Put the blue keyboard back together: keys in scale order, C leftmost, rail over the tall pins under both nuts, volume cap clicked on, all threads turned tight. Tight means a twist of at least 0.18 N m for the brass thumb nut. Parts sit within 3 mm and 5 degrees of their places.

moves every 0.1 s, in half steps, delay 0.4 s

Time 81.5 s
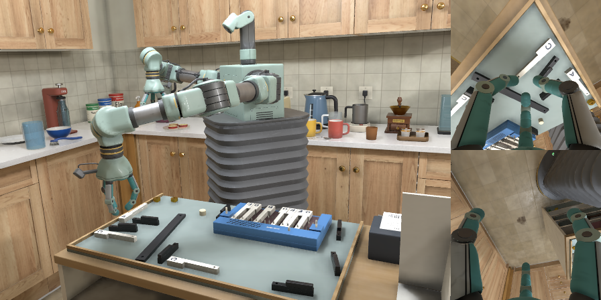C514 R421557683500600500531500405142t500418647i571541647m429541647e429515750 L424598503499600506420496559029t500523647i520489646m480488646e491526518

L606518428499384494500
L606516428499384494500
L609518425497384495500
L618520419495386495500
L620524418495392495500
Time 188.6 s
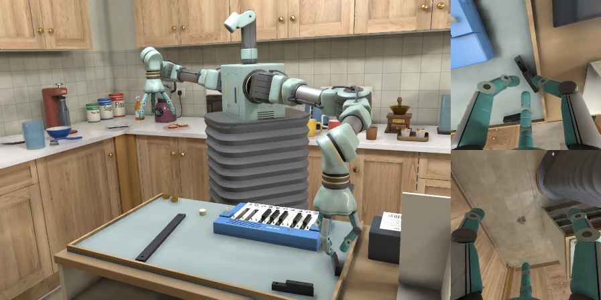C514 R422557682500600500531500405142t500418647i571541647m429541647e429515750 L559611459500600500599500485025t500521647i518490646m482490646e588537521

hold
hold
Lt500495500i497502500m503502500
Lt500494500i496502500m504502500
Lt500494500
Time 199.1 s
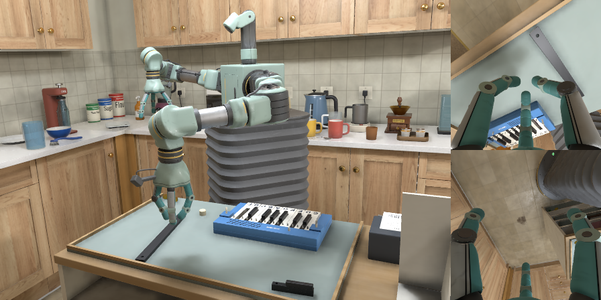C514 R421557682500600500531500405142t500418647i571541647m429541647e429515750 L461596478497600506411495545023t500520647i517491646m483490646e530532506

hold
hold
hold
B497507507
B492519521
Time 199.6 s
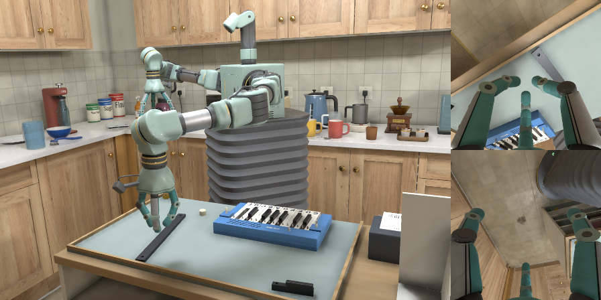C514 R422557682500600500531500405142t500418647i571541647m429541647e429515751 L455598473497600505411495545023t500520647i517491646m483490646e516532508

B485533537
B479544549
B475551556
B474553558
L501496504500500502500 B476549554
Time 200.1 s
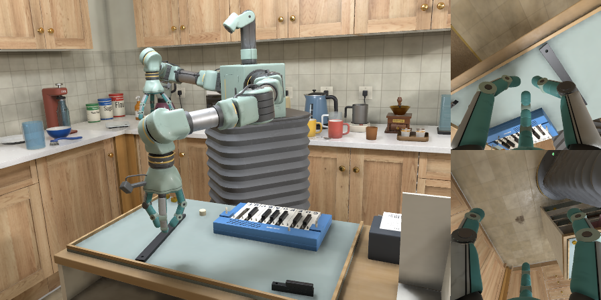C514 R422558677501600499534499406142t500418647i571541647m429541647e429515746 L463597468498600503409496542023t500520647i517491646m483490646e522533505

B481539544
B488525529
B495511513
hold
hold
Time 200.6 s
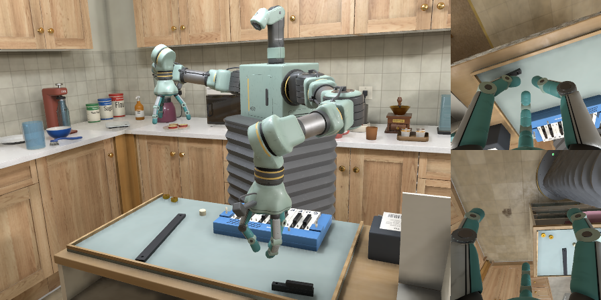C514 R443556633500600501552501414142t500418647i571541647m429541647e432515706 L523599437495600504403494523023t500520647i517491646m483490646e570532487

hold
hold
L516500496
hold
hold
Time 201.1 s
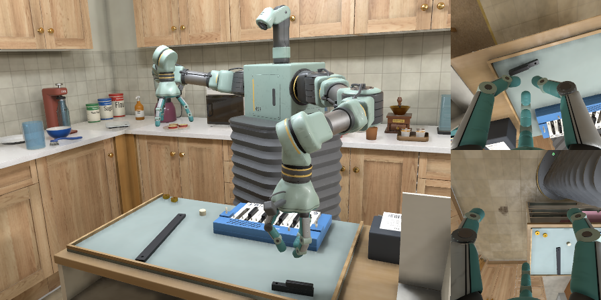C514 R444558629501600500555499416142t500418647i571541647m429541647e435515697 L530597436496600503402495520023t500520647i517491646m483490646e582532484

hold
hold
L500506506500466498500t500501500i502499500m498499500
L501516506501430498500
L501524506501402498500
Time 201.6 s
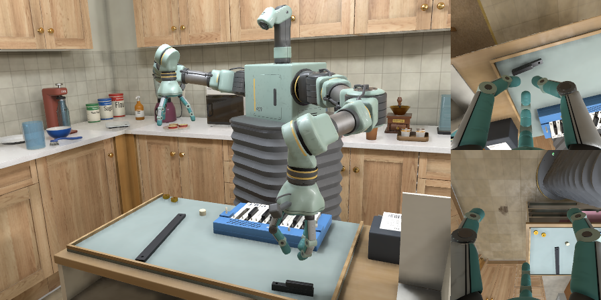C514 R446557628500600500555500416142t500418647i571541647m429541647e435515696 L533598434495600504402494520023t500520647i517491646m483490646e583533484

L500524506501392498500
L500520508501390496500
L498518509500388494500
L498518509500388494500
L496522509500390494500
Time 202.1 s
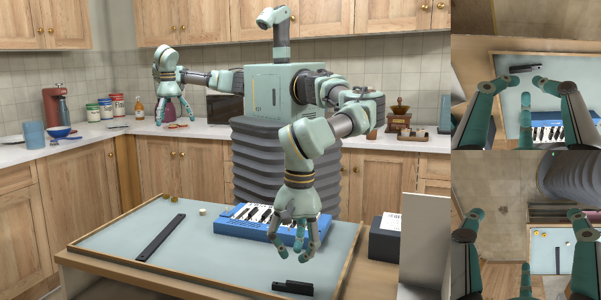C514 R445557628500600500555500416142t500418647i571541647m429541647e435515696 L532601435495600503402496483026t500521647i518490646m482489646e583534484

L498526509499404494500
L498530509499424494500
L498522507499454496500
hold
L501502504500492500500
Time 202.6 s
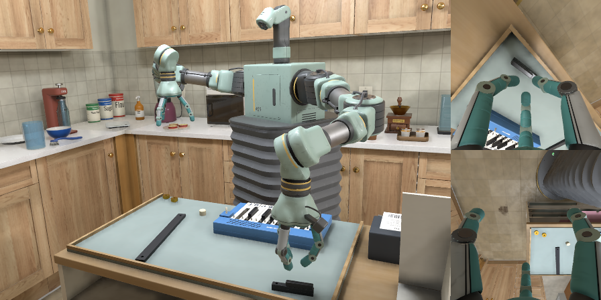C514 R445557628500600500555500416142t500418647i571541647m429541647e435515696 L531606436498600501442500419026t500521647i518490647m481489646e583537485

L501498504
hold
hold
L502508501
L504520501
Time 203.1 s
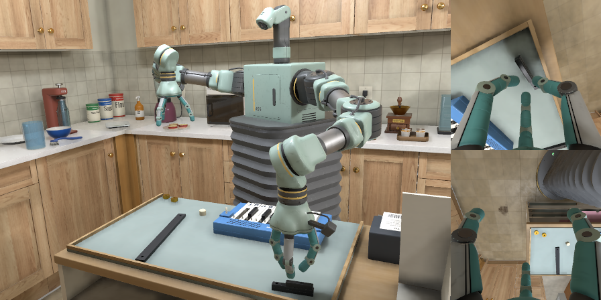C514 R445557628500600500555500416142t500418647i571541647m429541647e435515696 L531610437500600500466500406026t500521647i518490647m481489646e582540485

L504530501
L504532501
L502528501
L503522503
hold
hold
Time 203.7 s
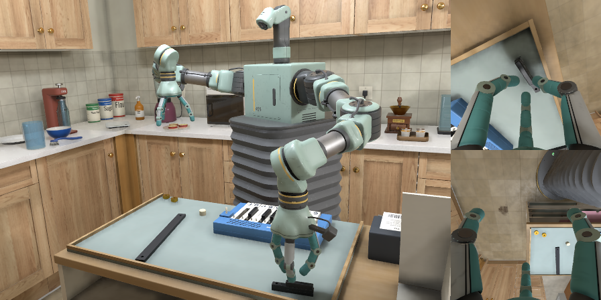C514 R445557628500600500555500416142t500418647i571541647m429541647e435515696 L531613436500600500466500406026t500521647i518490647m481489646e581542485

L501498504
Lt500495500i496502500m503502500
Lt500494500m504502500
Li496502500m504502500
Lt500499500i499501500m502501500
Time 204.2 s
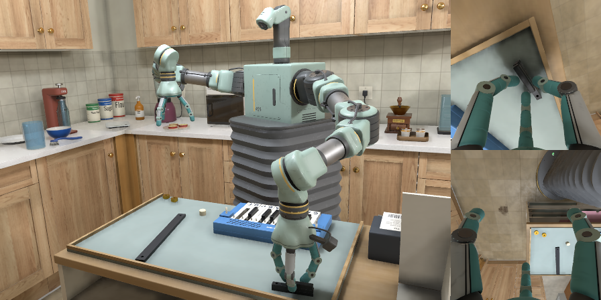C514 R445557628500600500555500416142t500418647i571541647m429541647e435515696 L532617436500600500466500406026t500521647i518490647m481489646e581544486

Lt500496498i496503498m504502498
Lt500494497i493504497m506504497
hold
Lt500494498
Li497504498
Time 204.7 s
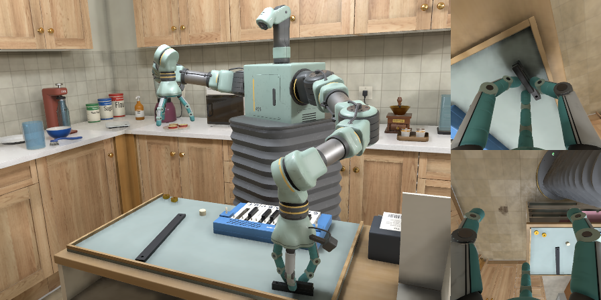C514 R445557628500600500555500416142t500418647i571541647m429541647e435515696 L532617436500600500466500406018t500517647i515491647m485491647e581544486

hold
Li496504498m504503498
hold
hold
hold
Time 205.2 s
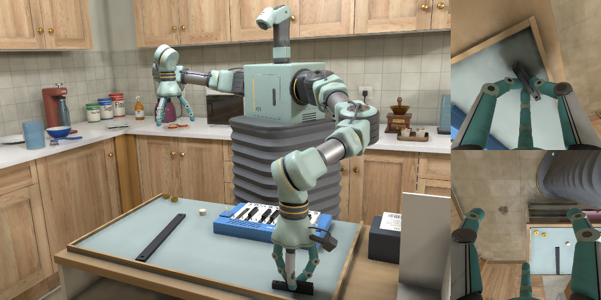C514 R445557628500600500555500416142t500418647i571541647m429541647e435515696 L531617436500600500466500406013t500515647i511492645m488492645e581544486

hold
L503496503t500494497i497503498m502504499
hold
hold
hold
hold
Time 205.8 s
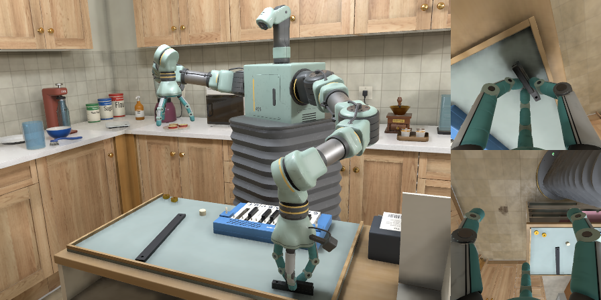C514 R445557628500600500555500416142t500418647i571541647m429541647e435515696 L532617436500600500466500406012t500515647i511492645m489492645e581544486

Lm503503498
hold
hold
hold
L501482506
L500468515
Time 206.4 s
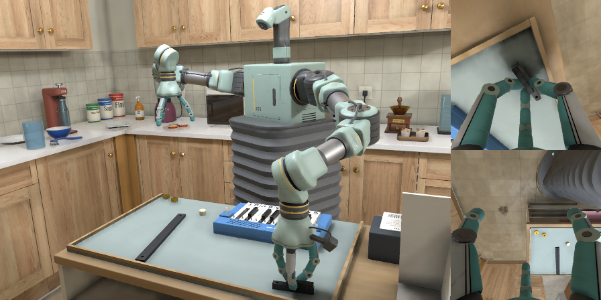C514 R445557628500600500555500416142t500418647i571541647m429541647e435515696 L532617436500600500466500406012t500515647i510492645m489492645e581544486

L490456544500488500500
L479452582500474498500
L470458617501456498500
L463468639503444495500
L461478648505432495500
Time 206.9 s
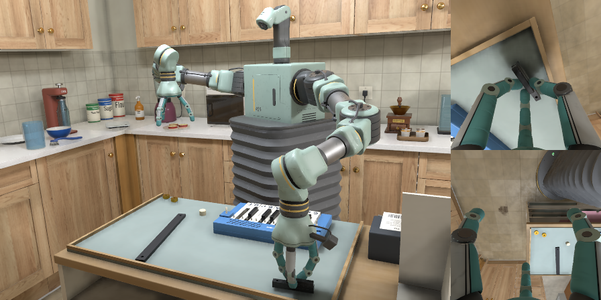C514 R445557628500600500555500416142t500418647i571541647m429541647e435515696 L532616437500600500466500406012t500515646i510492645m489492645e582543485

L460482650504424493500
L460482650504418491500
L460484652504414491500
L462484652501414489500
L462484652501414489500
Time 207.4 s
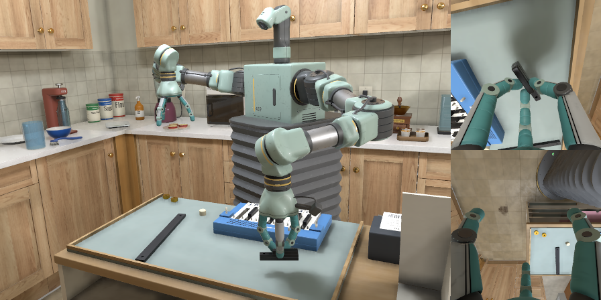C514 R446557628500600500555500416142t500418647i571541647m429541647e435515696 L526608458502600501494501400012t500515646i510492645m489492645e589540486

L462484652501416489500
L460484650499420490500
L462486650499428490500
L463490646499438490500t500495498i498505498
L469500623500454492500
